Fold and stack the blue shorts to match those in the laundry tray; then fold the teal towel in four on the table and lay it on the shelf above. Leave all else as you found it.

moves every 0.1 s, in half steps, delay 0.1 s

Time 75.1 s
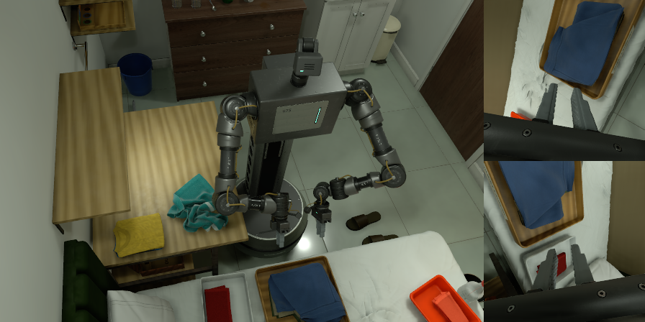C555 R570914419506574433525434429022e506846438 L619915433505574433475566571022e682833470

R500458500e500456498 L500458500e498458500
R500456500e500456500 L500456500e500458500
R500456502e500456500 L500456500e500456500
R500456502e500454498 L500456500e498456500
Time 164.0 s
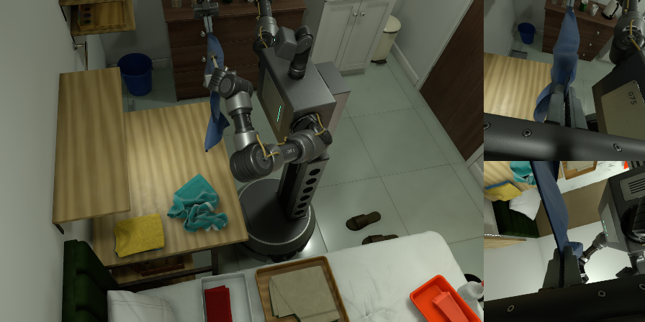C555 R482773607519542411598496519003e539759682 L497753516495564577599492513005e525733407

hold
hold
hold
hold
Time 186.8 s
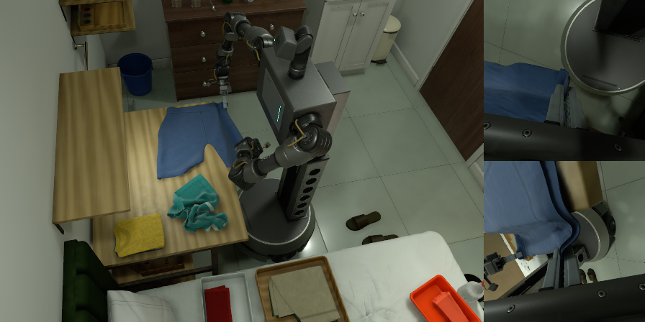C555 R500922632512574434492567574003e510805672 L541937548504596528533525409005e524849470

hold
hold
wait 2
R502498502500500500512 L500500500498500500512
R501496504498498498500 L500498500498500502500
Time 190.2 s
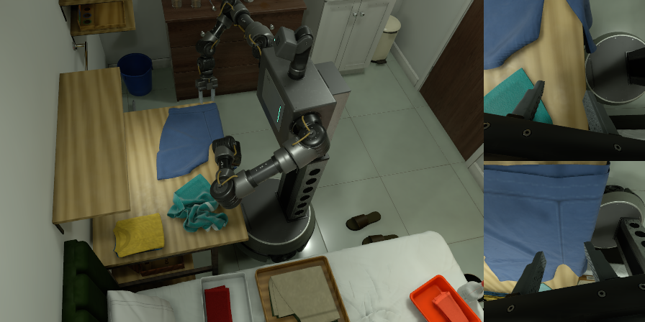C555 R475892613502593463590514541058e507788675 L504891509486595528599516497059e507818430

R479498449508534489503e464526477 L467496459503462494500
R478496451506534491500 L467496459503462494500
R480498454506536491500 L466496461503462494500
R480496456505536493500 L466496461503462494500
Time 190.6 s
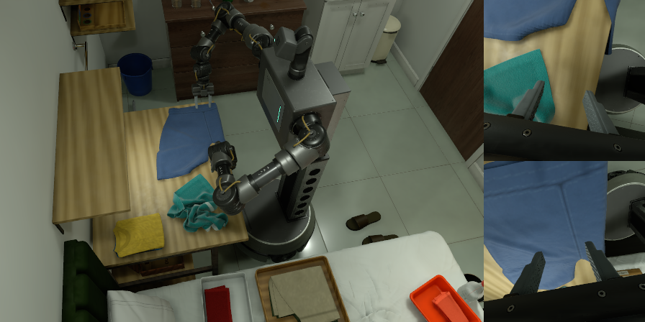C555 R470892602500595468599505515061e499795669 L496890500482595526595511528059e511816422

R482498456503536494500 L466496461503462494503
R480498456503536494500 L468498462503462494500e506486481
R479498458503536494500 L470498462503462496500
R481498458503536494500 L470498464503462496500
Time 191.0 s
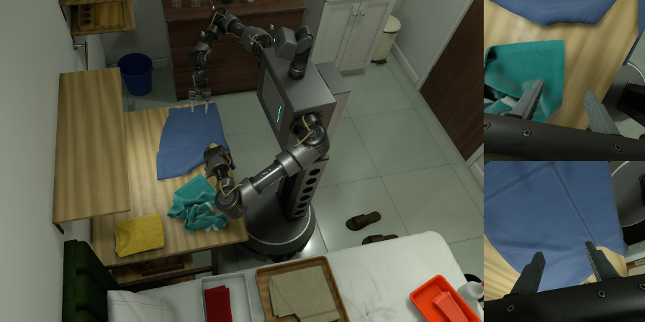C555 R466891593496596471599501490061e493800664 L489889493478595522585507553062e512814417

R481498458503536494500 L470498464503462494500
R481496458503536494500 L470496462503462494500
R483498458503534494500 L472498462503462494500
R483498458503534494500 L472498464503462496500
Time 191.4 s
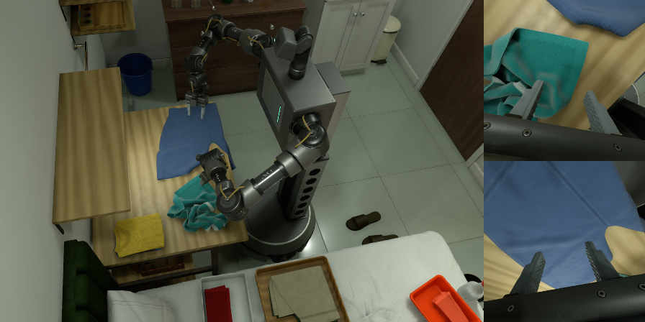C555 R462891585493596474594497465061e486805658 L483889485476595518567502574062e514812414

R483498460503536494500 L472498464501462496500
R483498460503536494500 L474498465501462494500
R484500463505536495500 L475498467503462494500
R487500469503528494500 L478500474503470496500
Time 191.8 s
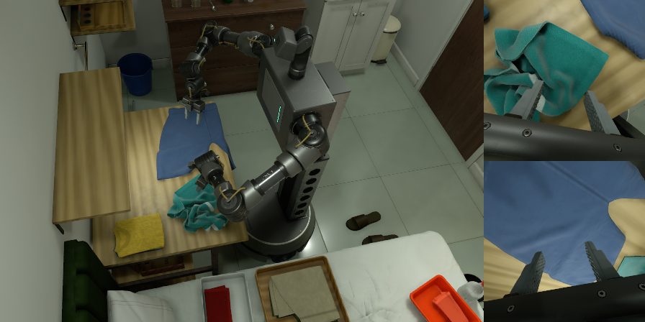C555 R458891577491597478582495443061e479810649 L477889478476596513545499589062e514811413

R492500478503520496500 L485500481500478498500
R496498489 L494500491
R500500498500504500500 L498498498500496500500
hold
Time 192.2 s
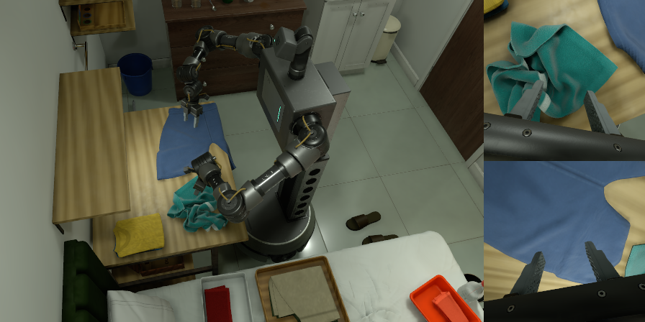C555 R457890574491598480576494436061e477811645 L475889476476596511536499593062e514811413

hold
hold
B500500498
B501500491
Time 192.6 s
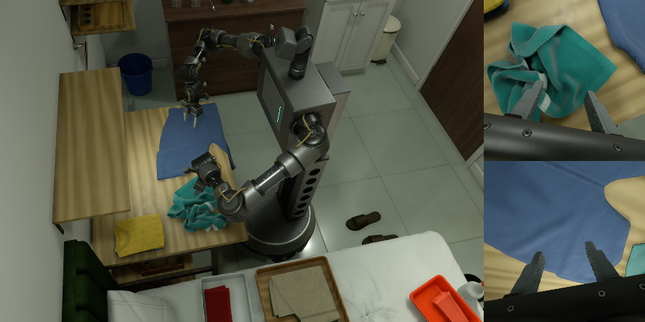C555 R457890574490597480576494435061e477811645 L475889476476596511536498593062e514811412

B501500481
B502500470
L499500504 B503500461
B504500452
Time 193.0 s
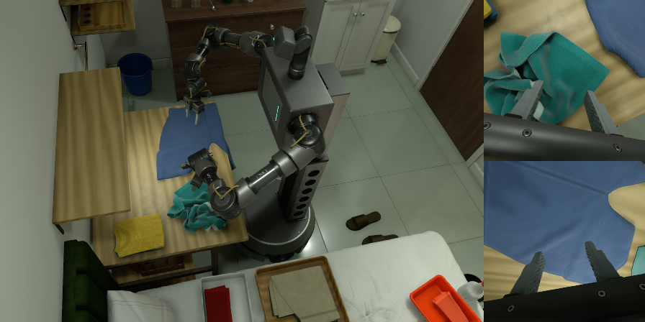C555 R459890582489598481572494430061e482811650 L471889482476596513542498591062e508811416

R500500502 B504500444
R502500502 B504500438
B505500432
L502498502 B505500426
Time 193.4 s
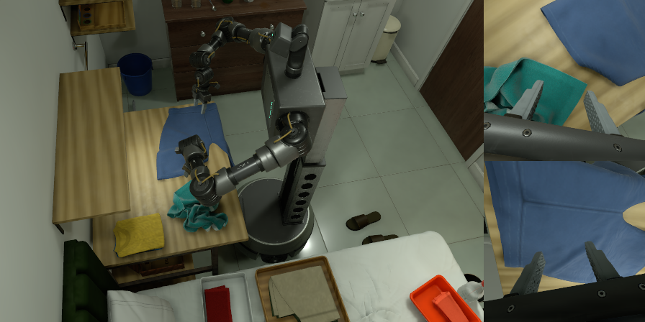C555 R470890605485598483556494418061e508811669 L461889505479596517559498581062e483811434

B506500422
L500500502 B506499420
B506499417
B505499418
